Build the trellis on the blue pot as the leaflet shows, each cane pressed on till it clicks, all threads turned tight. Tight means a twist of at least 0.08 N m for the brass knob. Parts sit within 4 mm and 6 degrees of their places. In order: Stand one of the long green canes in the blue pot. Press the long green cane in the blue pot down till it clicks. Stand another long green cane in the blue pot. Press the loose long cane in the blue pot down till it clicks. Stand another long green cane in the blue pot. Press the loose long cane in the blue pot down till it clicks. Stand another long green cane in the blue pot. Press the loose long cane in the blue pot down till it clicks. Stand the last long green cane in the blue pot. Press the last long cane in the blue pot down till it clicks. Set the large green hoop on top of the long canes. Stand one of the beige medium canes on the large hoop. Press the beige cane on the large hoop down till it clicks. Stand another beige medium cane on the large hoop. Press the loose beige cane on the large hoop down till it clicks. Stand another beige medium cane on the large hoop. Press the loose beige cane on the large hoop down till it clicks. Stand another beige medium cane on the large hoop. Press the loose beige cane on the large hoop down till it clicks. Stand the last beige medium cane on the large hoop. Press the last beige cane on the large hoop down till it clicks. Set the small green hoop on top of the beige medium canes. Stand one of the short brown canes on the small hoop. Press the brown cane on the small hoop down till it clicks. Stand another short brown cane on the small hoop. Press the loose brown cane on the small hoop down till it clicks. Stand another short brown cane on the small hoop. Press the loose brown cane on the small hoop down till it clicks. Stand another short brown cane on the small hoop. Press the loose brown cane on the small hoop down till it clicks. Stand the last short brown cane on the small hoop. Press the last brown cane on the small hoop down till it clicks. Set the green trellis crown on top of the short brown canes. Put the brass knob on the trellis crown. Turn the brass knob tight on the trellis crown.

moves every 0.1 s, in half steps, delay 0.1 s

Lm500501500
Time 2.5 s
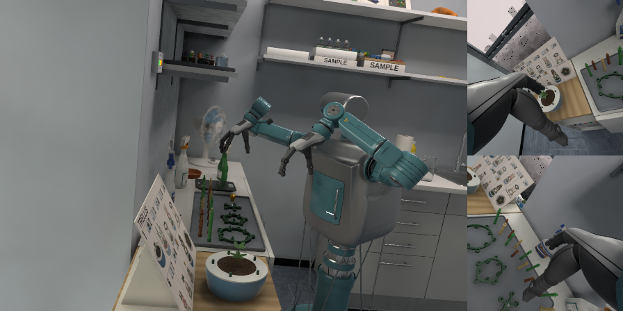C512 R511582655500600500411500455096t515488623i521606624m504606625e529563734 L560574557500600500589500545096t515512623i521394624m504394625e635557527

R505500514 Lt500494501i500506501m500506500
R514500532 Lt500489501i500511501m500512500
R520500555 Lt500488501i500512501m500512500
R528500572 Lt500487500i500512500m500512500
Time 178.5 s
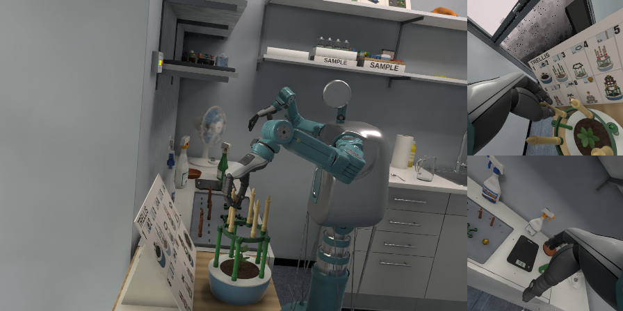C512 R543569749500600500400500508096t515488623i521606624m504606625e597563799 L510587496500600501579499561006t515465625i522443625m504446623e593561538

L500496500t500502500i500497500m500497500
L500496500t500506499i500494500m500494500
L499494498t500505499m500494501
L499488498497500502500t500503499i499498500
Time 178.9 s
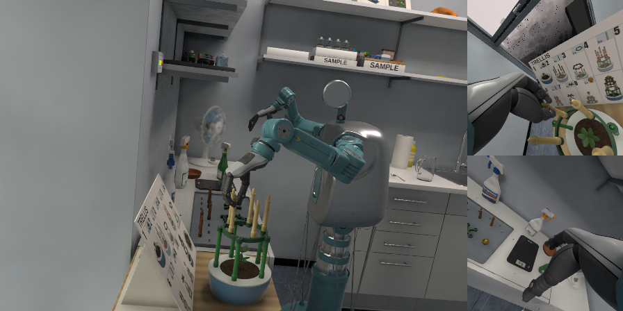C512 R543569749500600500400500508096t515488623i521606624m504606625e597563799 L510586496500600501579499561016t516469625i522437625m504440624e592560538

L500482500495500506500m500498502
L503482500495500506500m500499501
L501484502
hold
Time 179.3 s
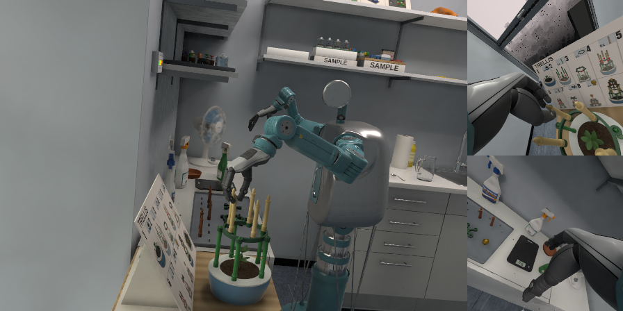C512 R543569749500600500400500508096t515488623i521606624m504606625e597563799 L510582496497600498579504561017t516469624i521437625m504438625e594560537

hold
L500500500
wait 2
Lt500496500i500503500m500505500
hold
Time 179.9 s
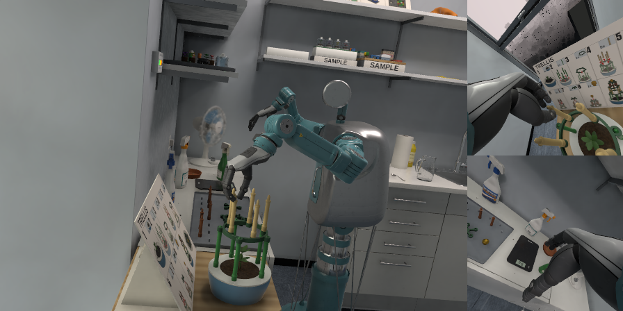C512 R543569749500600500400500508096t515488623i521606624m504606625e597563799 L510582496497600498579504561016t516469624i521438625m504439625e594560537

Lt500496500i500503500m500505500
Lt499496500i500504500m500505500
Lt499496500m500505500
Lt500496500i500504500m500505500
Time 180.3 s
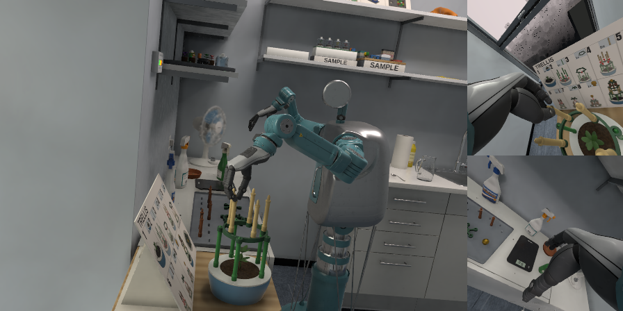C512 R543569749500600500400500508096t515488623i521606624m504606625e597563799 L510582496497600498579504561006t515464624i521442625m504445625e594560537

Lt500496500i500504500m500504500
Lt500501500i500504500m500501500
Lt500498499i500500499m500501499
Lt500495498i500501499m500502499
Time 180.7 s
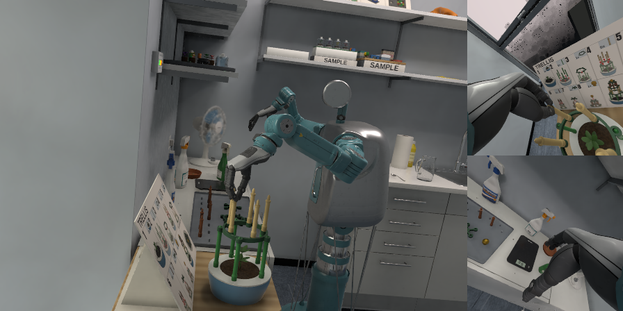C512 R543569749500600500400500508096t515488623i521606624m504606625e597563799 L510582496497600498579504561002t515463625i521445625m504448625e594560537

hold
L500502500
L499508498
L499516498t501497500
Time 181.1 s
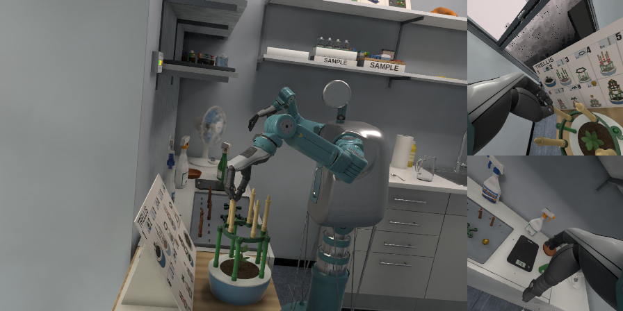C512 R543569749500600500400500508096t515488623i521606624m504606625e597563799 L510582496497600498579504561000t515461624i521444625m504449625e594560537

L502522499
L502528499m500499501
L499532498
L498534497
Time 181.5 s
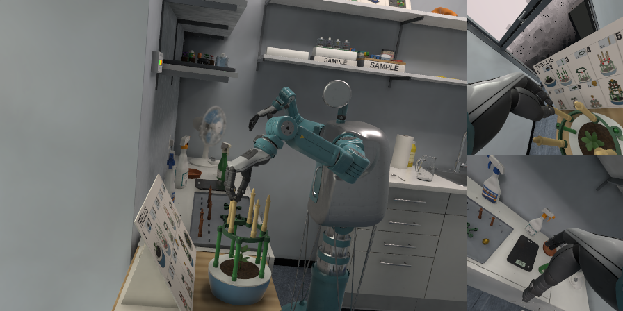C512 R544569749500600500400500508096t515488623i521606624m504606625e597562799 L510583496495600497579506561000t516462625i521445625m504450623e595560537

L498538497
L498540497
L498534497
L498524497
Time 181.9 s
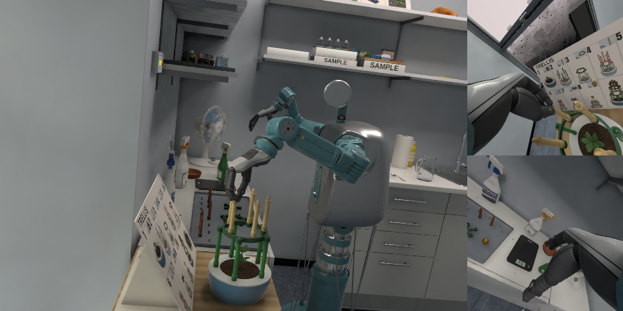C512 R544569749500600500400500508096t515488623i521606624m504606625e597563799 L510583496495600497579506560000t516462625i521445625m504450623e595560537

L498514497
L499506498
L499502498
hold
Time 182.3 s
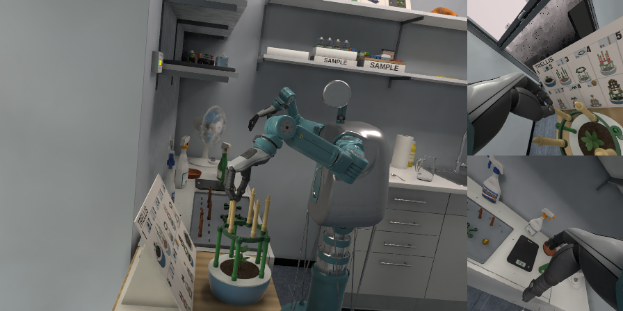C512 R543569749500600500400500508096t515488623i521606624m504606625e597563799 L510582496497600498580504561000t516462625i521445625m504450624e594560537

hold
L500504500t500497499m500500501
L500502500t500499500m501500500
Lt500501500i500499500m500499500
L499500498t500501500i500498500m500498500
L499498498t500502500i500497500m499497500
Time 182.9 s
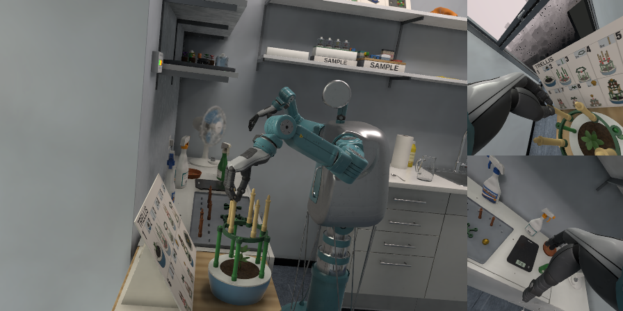C512 R543569749500600500400500508096t515488623i521606624m504606625e597563799 L510582496497600498579504561001t516463625i521444625m504450624e594560537

Lt500503500i500497500m500497500
L498498501t500506499i500494500m500492500
L500496500t500510499i500489500m500486501
L500494500t500511499i500488500m500485501
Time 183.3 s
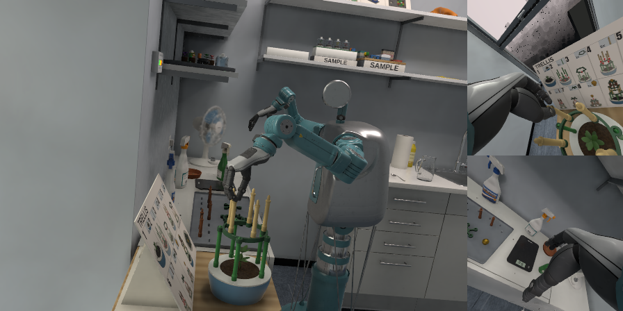C512 R543569749500600500400500508096t515488623i521606624m504606625e597562799 L510582496497600498579504561011t516467624i521439625m504444624e593560537

L500490500t499508500i500493500m500489501
L500470503i500498501
L500448510
L501446539500506500500
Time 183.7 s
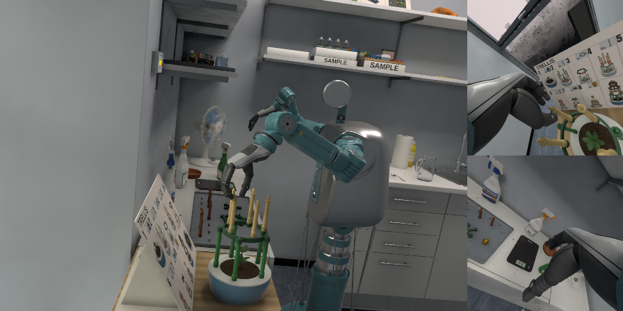C512 R543569749500600500400500508096t515488623i521606624m504606625e597562799 L510577496497600498579504561032t515477624i521430625m504430625e591559538

L501458569499514498500
L502492588499520498500
L501526596500522500500
L503546599502526499500
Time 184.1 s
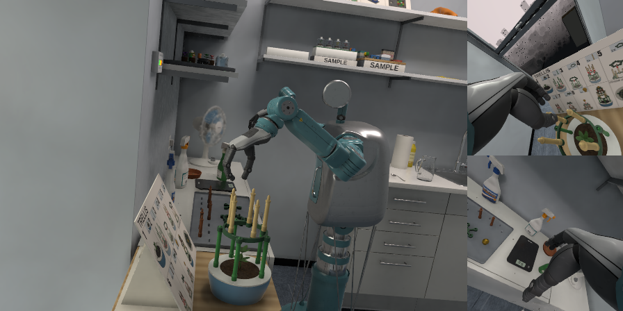C512 R543569749500600500400500508096t515488623i521606624m504606625e597562799 L510572511497600497586504552032t515477624i521430626m504430625e596559537

L504552601503528498500
L503552602503530498500
L502550600502532499500
L502550600502534499500
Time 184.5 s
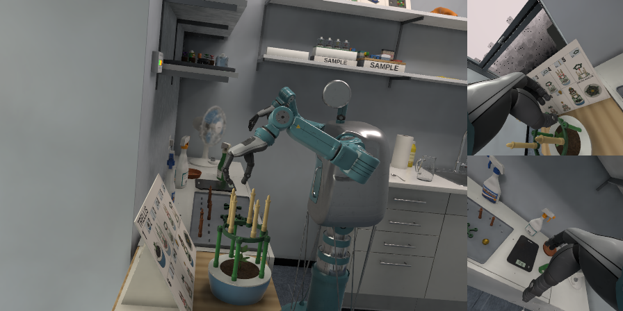C512 R543569749500600500400500508096t515488623i521606624m504606625e597563799 L511580529497600498593503536032t515477624i521430626m504430625e603559535

L500550599502536499500
L500550599502536499500
L502550598502536499500
L502548598502538499500
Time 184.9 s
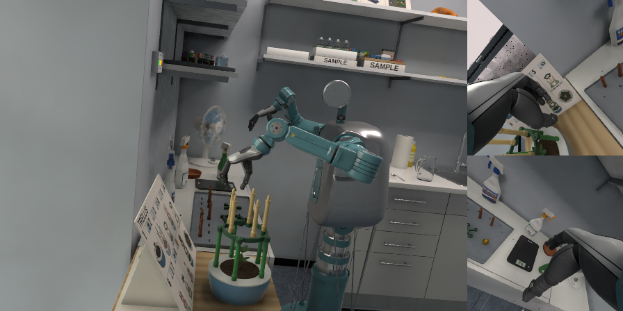C512 R543569749500600500400500508096t515488623i521606624m504606625e597563799 L511592553498600499600503508032t515477624i521430626m504430625e604559535

L502548598502538499500
L501546596502538499500
L501546596502536499500
L501548596500536500500e462514508
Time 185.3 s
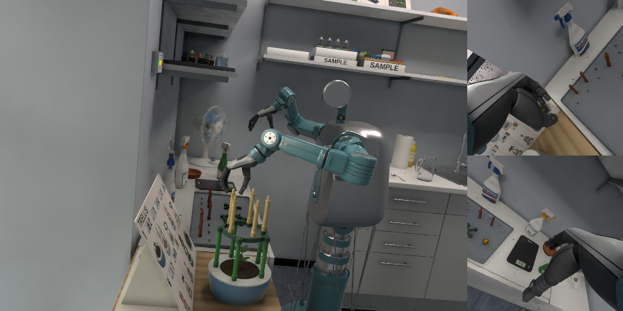C512 R543569749500600500400500508096t515488623i521606624m504606625e597562799 L511602574498600500598502480032t515477624i521430626m504430625e599563536

L502548598500538500500e458516514
L500544599500538500500
L503550599502536499500
L502550598502534499500
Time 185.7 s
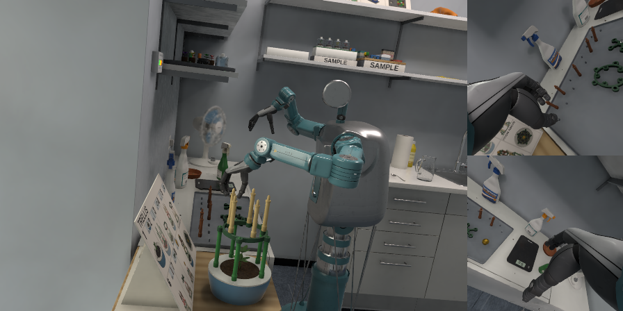C512 R543569749500600500400500508096t515488623i521606624m504606625e597562799 L512612595499600500589501454032t515477624i521430626m504430625e589568539

L500548599502534499500
L500546599500532500500
L500548599500530500500
L502548598500528500500e443534547
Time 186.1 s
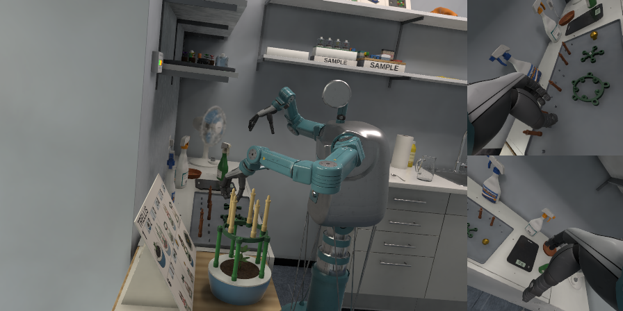C512 R543569749500600500400500508096t515488623i521606624m504606625e597562799 L512623616499600500575501434032t515477624i521430626m504430625e577576547

L502548598500526500500e443532551
L503546595500524500500
L502542590502520499500
L502534573500514500500
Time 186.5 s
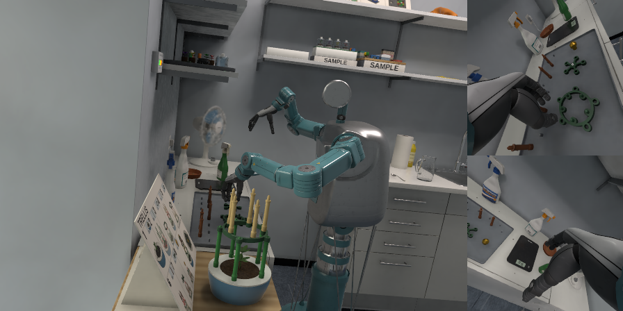C512 R543569749500600500400500508096t515488623i521606624m504606625e597562799 L512633637500600500562500421032t515477624i521430626m504430625e566583559

L502526553500510500500
L500514527
hold
L500500500
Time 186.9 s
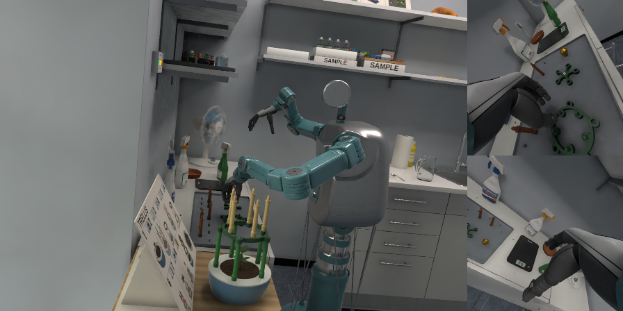C512 R543569749500600500400500508096t515488623i521606624m504606625e597562799 L512637646500600500557500418032t515477624i521430626m504430625e562586564

hold
hold
L500524500500502500500
L500550500
L500558500
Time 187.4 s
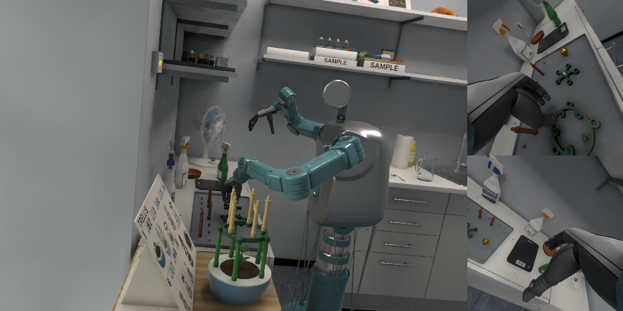C512 R543569749500600500400500508096t515488623i521606624m504606625e597562799 L513641646500600500556500417032t515477624i521430626m504430625e563589564

L500550500
L500538500
L500524500
L500512500
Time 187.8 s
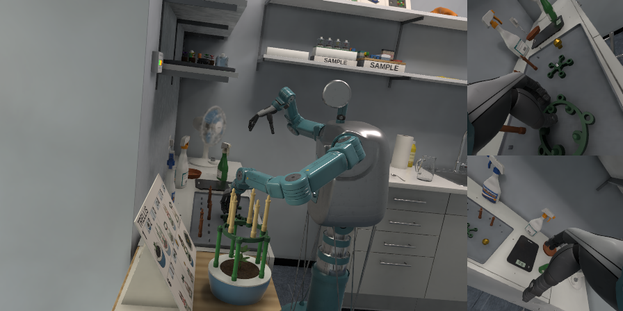C512 R543569749500600500400500508096t515488623i521606624m504606625e597562799 L512650646500600500556500417032t515477624i521430626m504430625e564592565

hold
hold
hold
Lt501490500i501506500m500506501
hold
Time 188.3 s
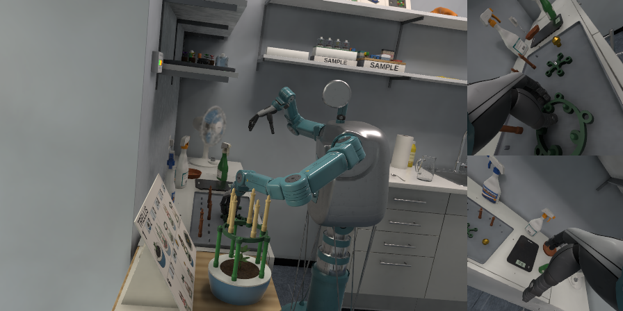C512 R543569749500600500400500508096t515488623i521606624m504606625e597562799 L512651646500600500556500417031t515477624i521430626m504430625e564592566

Lt501489500i500506500m500506501
Lt501493500i500506500m500507500
Lt501491500i499506500m500508500
Lt501487498i500506500m500507500
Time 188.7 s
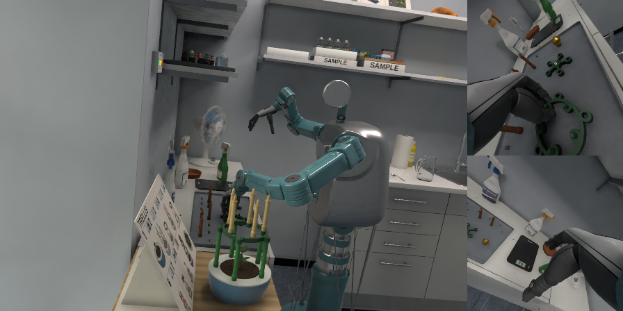C512 R543569749500600500400500508096t515488623i521606624m504606625e597562799 L512651646500600500556500417015t516467625i522437626m504437627e564592566

Lt501483496i499506500m500508499
Lm500509498
Lt499486496i499508499
Lt498488496i499509498
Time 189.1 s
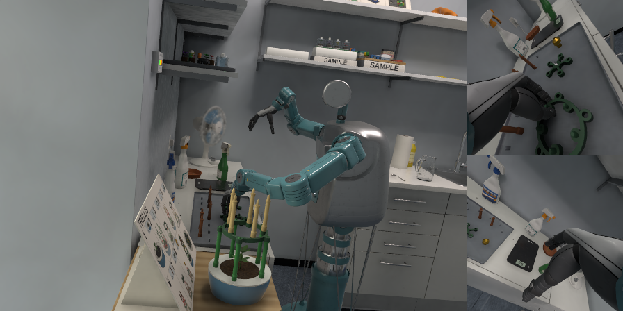C512 R543569749500600500400500508096t515488623i521606624m504606625e597562799 L512651646500600500556500417013t516466626i521438628m503439629e564592566

Lt497490497
hold
hold
L500476497
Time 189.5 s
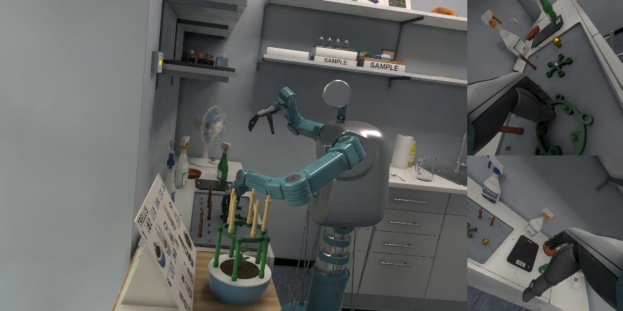C512 R543569749500600500400500508096t515488623i521606624m504606625e597562799 L512651646500600500556500417014t515468626i521439628m503439629e564592566

L501444492
L500420473500494500500e503456470
L499414448500490500500
L498420427500488500500
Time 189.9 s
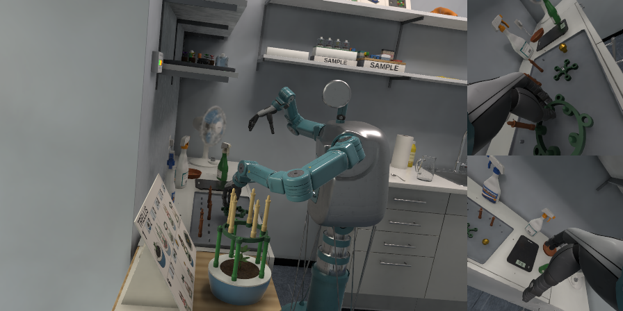C512 R543569749500600500400500508096t515488623i521606624m504606625e597562799 L512636640500600500559500419014t514468626i521440628m503439629e565584560

L499432411500484500500
L498440402500482500500
L500442401500482500500
L500444401500480500500
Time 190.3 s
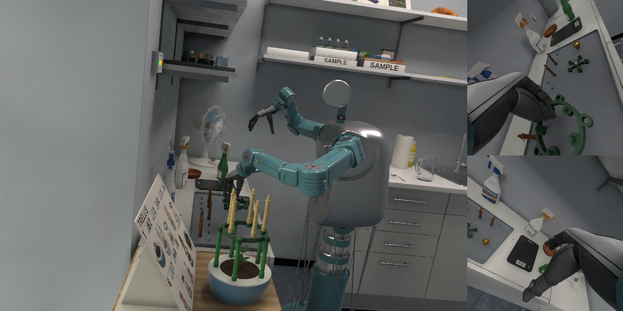C512 R543569749500600500400500508096t515488623i521606624m504606625e597562799 L512622621499600500569501427014t514468626i521440628m503439629e576576548

L498444400500478500500
L497444401500478500500
L498444402500478500500
L500444401499476498500
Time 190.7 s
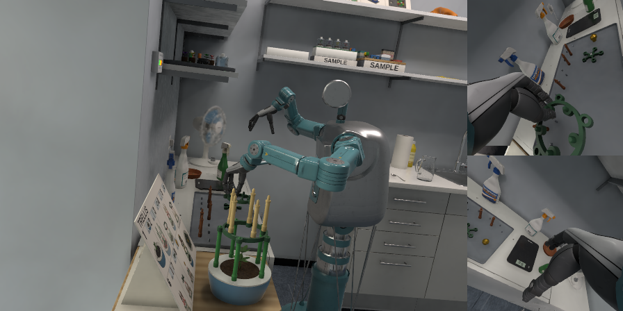C512 R543569749500600500400500508096t515488623i521606624m504606625e597562799 L512612602499600501578501438014t514468626i521440628m503439629e585570541

L498442400499474498500
L497442401500474500500
L497444401500476500500
L500444401500476500500
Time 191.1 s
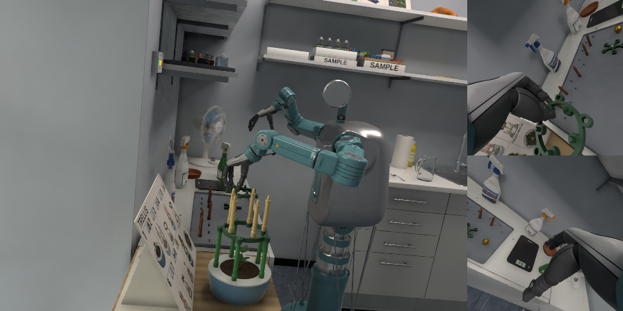C512 R543569749500600500400500508096t515488623i521606624m504606625e597562799 L512598578499600501589501455014t514468626i521440628m503439629e597562536

L500442401498474501500
L498442400498474501500
L498444402500474500500
L498444402500476500500
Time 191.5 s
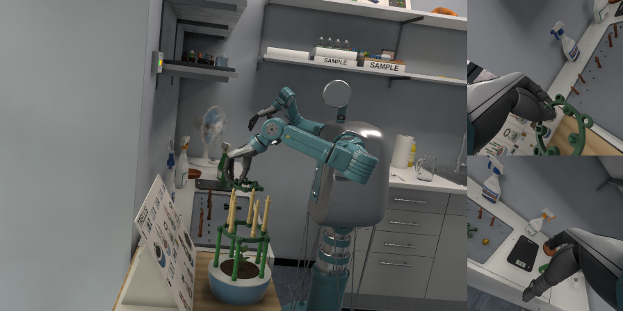C512 R543569749500600500400500508096t515488623i521606624m504606625e597562799 L512587560498600500595502470014t514468626i521440628m503439629e602560535

L497444401498476501500
L498444400498478501500
L498442402500478500500
L498442402500480500500
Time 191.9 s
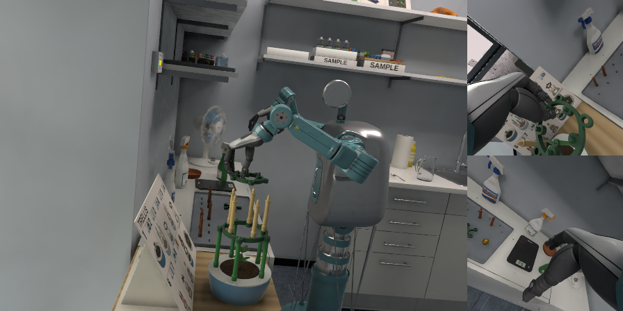C512 R543569749500600500400500508096t515488623i521606624m504606625e597562799 L511575538498600500599502487014t514468626i521440628m503439629e601559535

L497444401497482500500e455488513
L497448398497482500500e449480515
L498458400498484501500
L498500410497486500500
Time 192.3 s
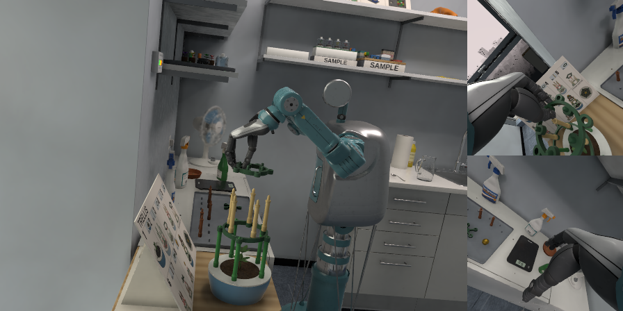C512 R543569749500600500400500508096t515488623i521606624m504606625e598562799 L511564517497600501600503501014t514468626i521440628m503439629e592556538

L497538428497490500500
L500556453497494500500
L499554478
L499534496
